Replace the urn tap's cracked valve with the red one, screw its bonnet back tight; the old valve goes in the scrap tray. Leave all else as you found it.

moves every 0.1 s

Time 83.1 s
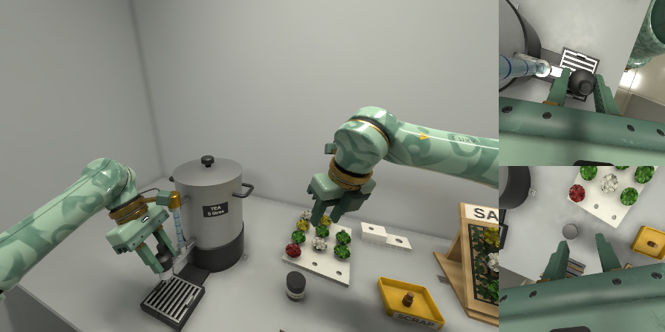C523 R538572341493597525597500525041e608531299 L449593332542590488473500404035e404562272 E480523

L500500499500500500511
L500500499500497500500
L500500500500481500500
L500499501501462500500
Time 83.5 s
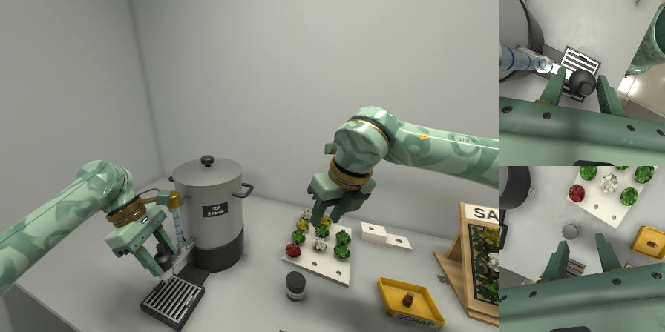C523 R538572341493597525597500525041e607531299 L449593332543590492483500401046e402563270 E480523

L499499501501449500500e471515477
L499499502500442500500
L499500502500439499500
L499500501501439499500e486496490
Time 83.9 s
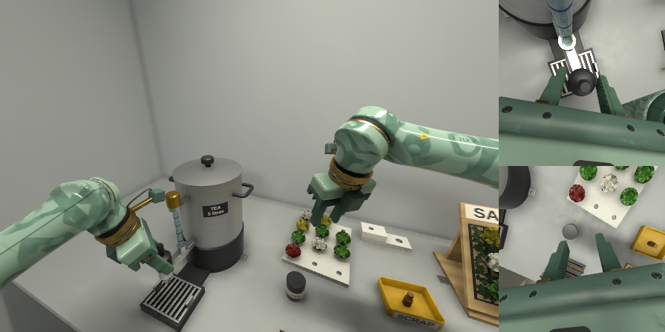C523 R538572341493597525597500525041e608531299 L448593333531590530568500427046e391566261 E480523

L498499501501439500500
L497499501500439500500
L497498501500439499500
L497499500500438499500e522473521
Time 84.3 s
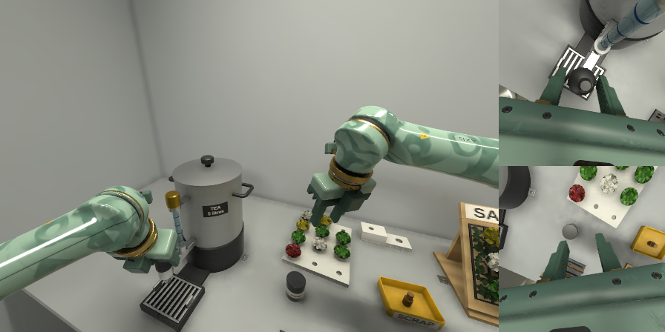C523 R538572341493597525597500525041e608531299 L447593334497590544600500506046e392559264 E480523

L497499499500438500500
L497498499501439500500
L497498499501444501500
L498498498500453500478
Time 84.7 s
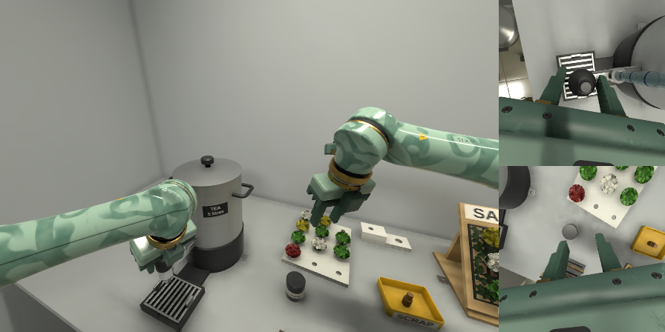C523 R538572341493597525597500525041e607531299 L446593333465590527562500578043e405545274 E480523

L499498498500471500500
L500498499500491500500
L501498500500517500500
L502499500500538500500e472526488
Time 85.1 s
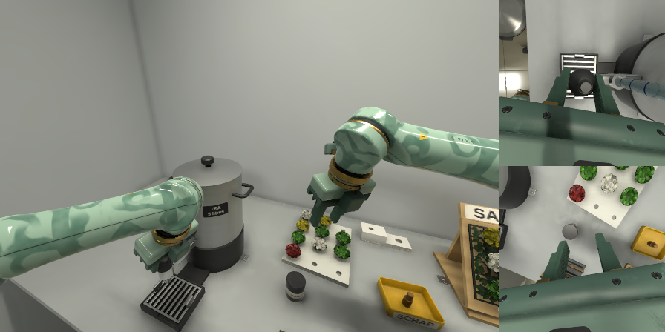C523 R538572341493597525597500525041e608531299 L446593333466590527562500578035e409542275 E480523

L503499500500552499500
L504500499499559500500
L504500498499561500500
L504500497499561500500
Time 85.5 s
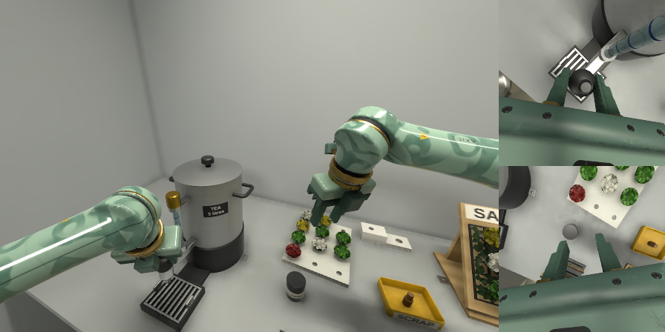C523 R538572341493597525597500525041e608531299 L447593334498590545600500506035e395557266 E480523

L504500497499562500500
L504500496499562500500
L504500496499562500500
L503500495499562501500e510509505
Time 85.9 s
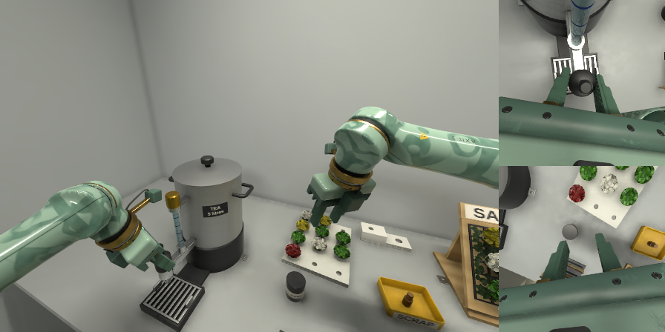C523 R538572341493597525597500525041e608531299 L448593333533590530567500426035e390566260 E480523

L502500495499562501500e518503514
L502500496500561500500e525496520
L501500496500556500500
L501500497500547499500
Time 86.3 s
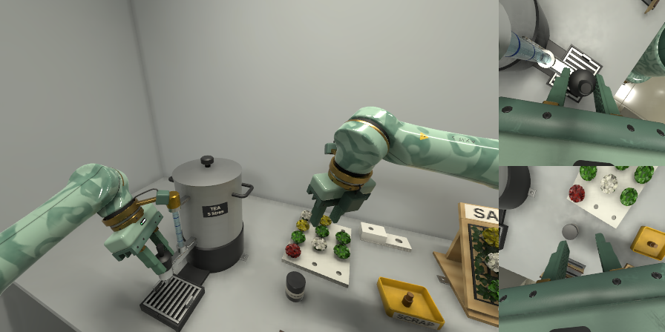C523 R538572341493597525597500525041e608531299 L449593332543590495489500401035e399564268 E480523

L501499498501529499500
hold
hold
hold
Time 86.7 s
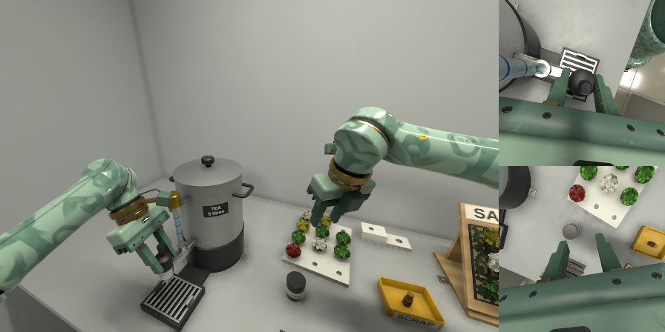C523 R538572341493597525597500525041e608531299 L449594332542590488472500404035e405562272 E480523

L500499499500499500511
L500499499500496500500
L500500500501480500500
L500500501501463500500
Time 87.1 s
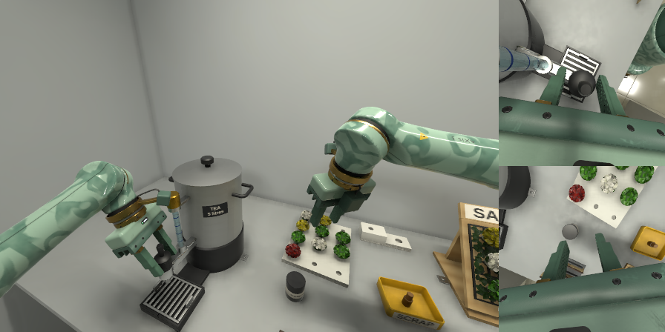C523 R538572341493597525597500525041e607531299 L449594332543590496491500400046e402563270 E480523

L499500501500449500500
L499499502500442499500e473510478
L499499502501439499500
L498499501501439500500
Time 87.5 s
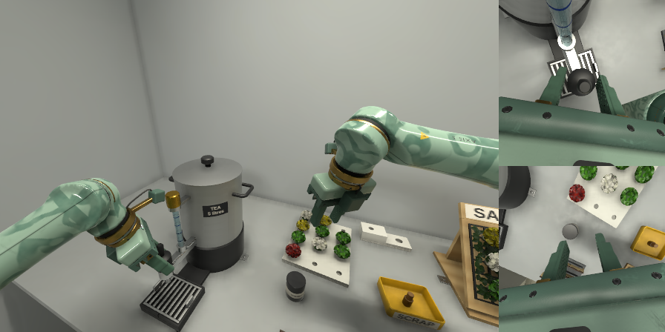C523 R538572341493597525597500525041e608531299 L449593333531590530568501427046e391566261 E480523

L498499501500439500500e496489499
L498499501500439499500
L497500501500439499500
L496499500501438500500
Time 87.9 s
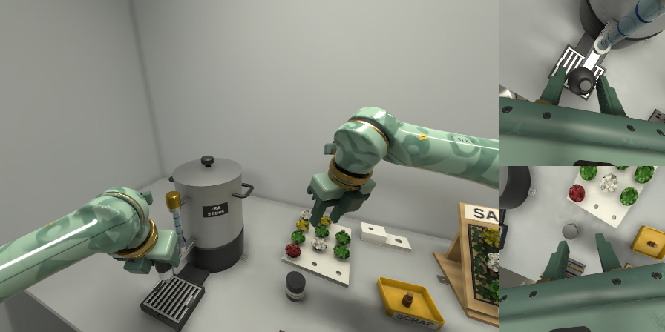C523 R538572341493597525597500525041e608531299 L447594334497590543600500506046e392560264 E480523

L496498500501438500500
L498498499500439500500
L498498498500444500500
L498498498501452500478
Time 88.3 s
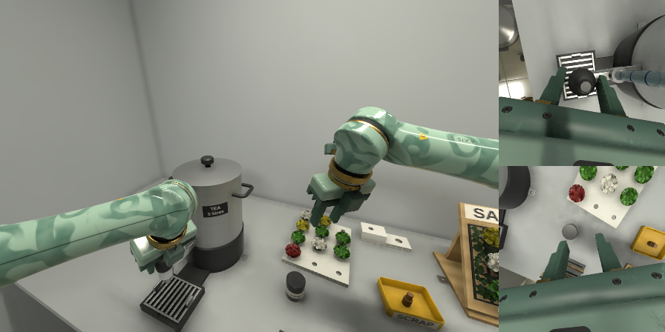C523 R538572341493597525597500525041e607531299 L446594333466590527562500579043e405545274 E480523

L499498498501471500500
L500499499500492500500
L501499500500517500500e487513495
L502499500500538500500
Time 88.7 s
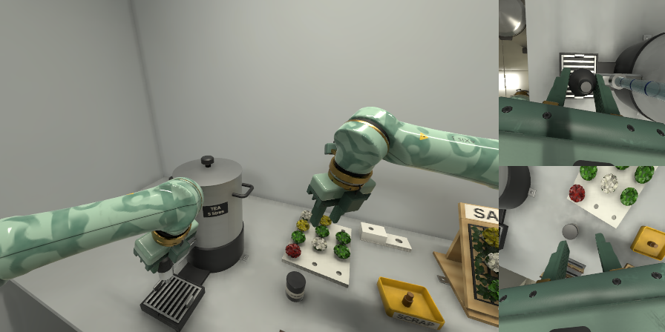C523 R538572341493597525597500525041e608531299 L446593333466590528562500578035e409542275 E480523

L502500500499552500500
L503500500499559500500
L504500499499561500500
L504500498499561500500
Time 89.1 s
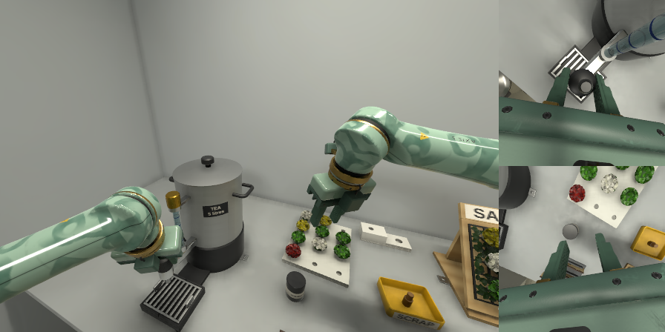C523 R538572341493597525597500525041e608531299 L447593334498590545600500506035e395557266 E480523

L504500497499562500500
L504500496499562500500
L504500496499562501500e501516496
L503500496499562501500e510510505
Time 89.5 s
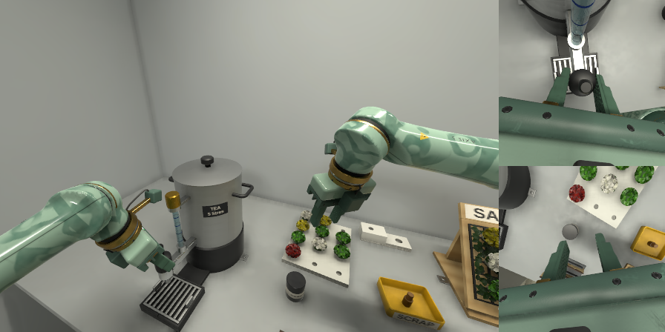C523 R538572341493597525597500525041e608531299 L448593333532590530567500426035e390566260 E480523

L503500496499562500500e518502514
L502500496500561500500e524495520
L502500496500556500500
L501500497500548499500
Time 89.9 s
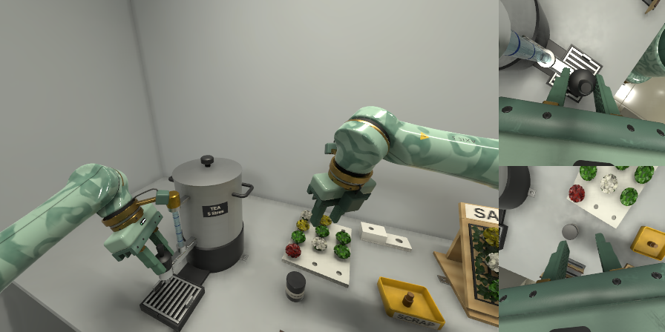C523 R538572341493597525597500525041e608531299 L449593332543590495489500401035e399564268 E480523

L501500498501529499500
L501500499501511499500
hold
hold
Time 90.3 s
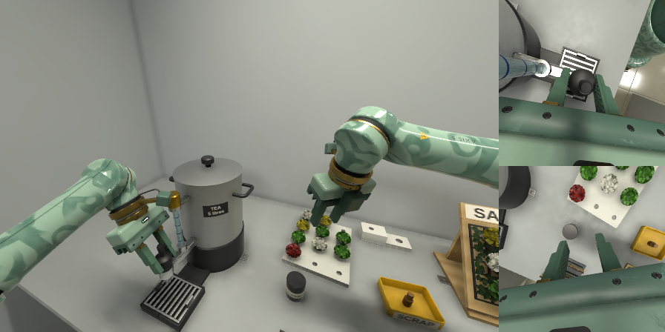C523 R538572341493597525597500525041e608531299 L449594332542590488472500404035e404562272 E480523

L500500499500499500511
L500500499500496500500
L500500500501482500500
L500499501501465500500
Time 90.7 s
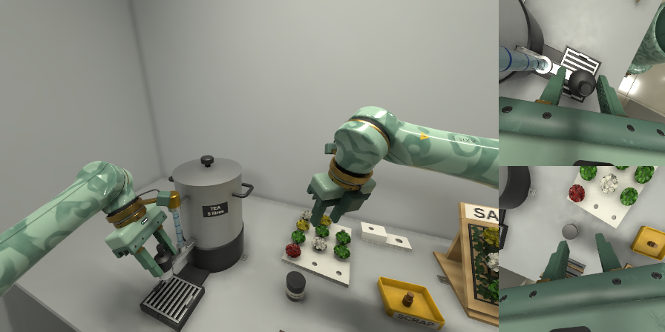C523 R538572341493597525597500525041e607531299 L449594332543590496490500401046e402563270 E480523

L499499501500451500500
L499499501500443499500
L499500502501440499500e479505481
L499499502501440500500
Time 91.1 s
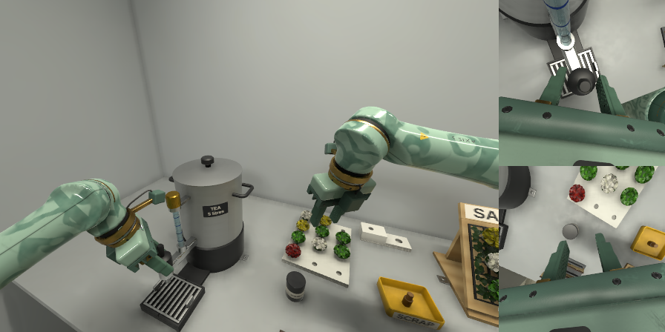C523 R538572341493597525597500525041e608531299 L448594333532590529566501425046e391566261 E480523

L498499501500440500500
L497499501500439499500e503485507
L497499501501439499500
L498499500501439500500
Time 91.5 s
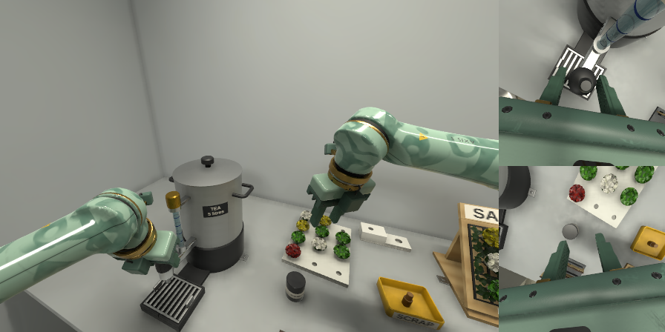C523 R538572341493597525597500525041e608531299 L447594334499590544600500502046e392560264 E480523

L497499499500439500500
L497498499500440500500
L497498499500446500500
L498498499501455500478
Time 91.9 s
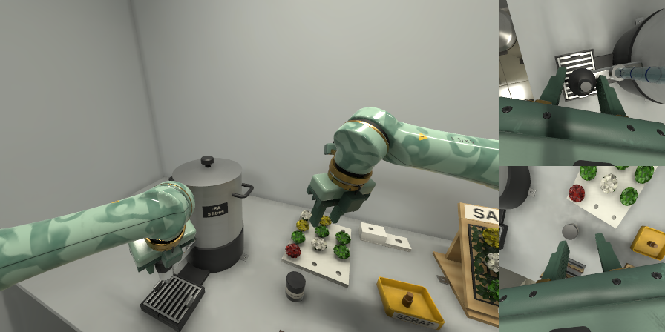C523 R538572341493597525597500525041e607531299 L446594333467590529567500574046e404546273 E480523

L499498499501472500500
L500498499500491500500
L501499500500512500500
L501499500500530500500
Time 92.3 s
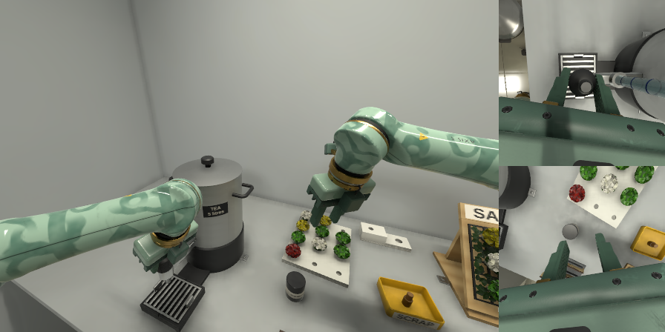C523 R538572341493597525597500525041e608531299 L446594334466590528564500577035e408543275 E480523

L502499500499545500500e469531484
L503500499499555500500
L504500499499559500500
L504500498499559500500
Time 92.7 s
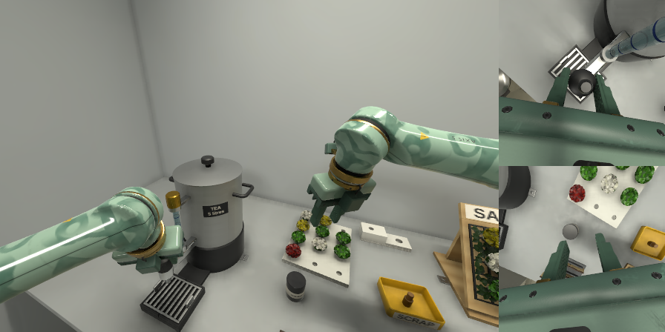C523 R538572341493597525597500525041e608531299 L447594334496590544600500509035e395557267 E480523

L504500497499556500500
L503500496499551500500
L503500496499544500500
L502500496499538500500
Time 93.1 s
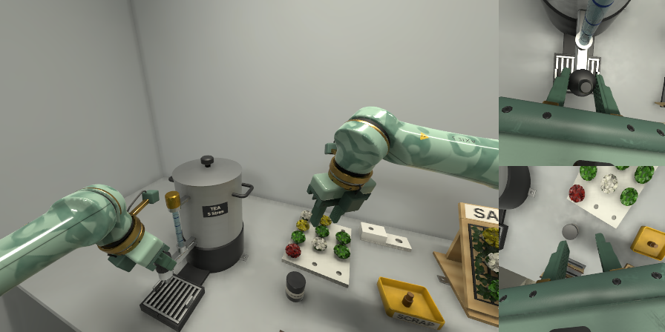C523 R538572341493597525597500525041e608531299 L448594334525589537582500443035e389565260 E480523

L502500496499533500500
L502500496499529501500
L501500496500525500500
L501500497500522500500
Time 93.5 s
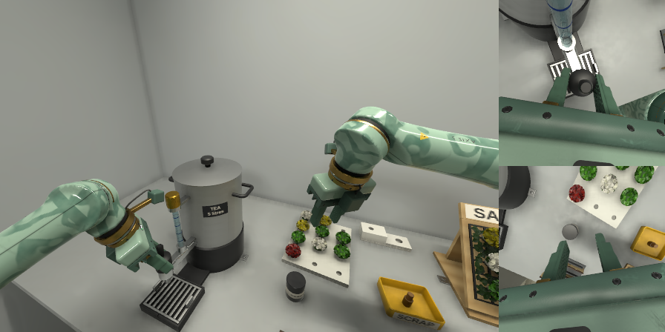C523 R538572341493597525597500525041e608531299 L448594333537590525555500417035e391566261 E480523

L501500497500518500500
L501500497500514500500
L501500498500509501500
L501500498
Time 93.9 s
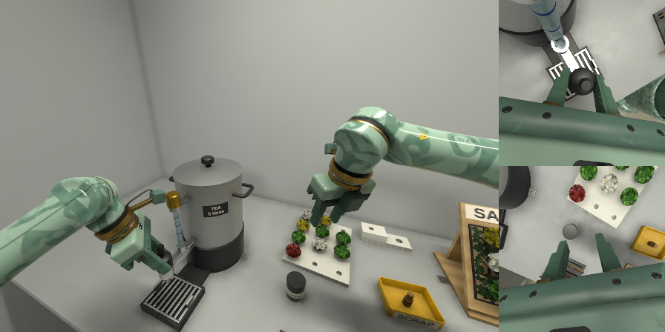C523 R538572341493597525597500525041e608531299 L448594333540590519543500410035e392566262 E480523

hold
L501500498500503500500
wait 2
L502500498500502500521
hold
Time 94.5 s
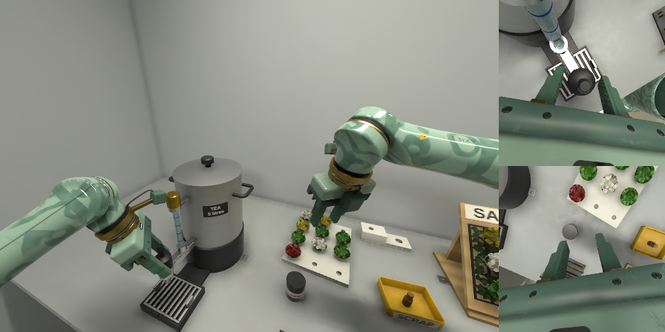C523 R538572341493597525597500525041e608531299 L449594333540590519542500409056e392566262 E480523

hold
L500499500
hold
hold
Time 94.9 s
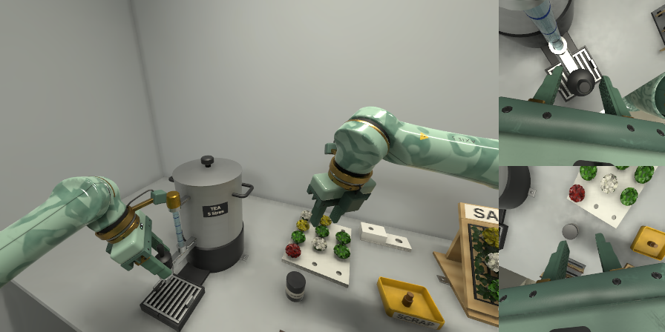C523 R538572341493597525597500525041e608531299 L449594333540590518541500409056e392566263 E480523

L499497499500501500503
L498488498
L497476495500500500514
L493467484
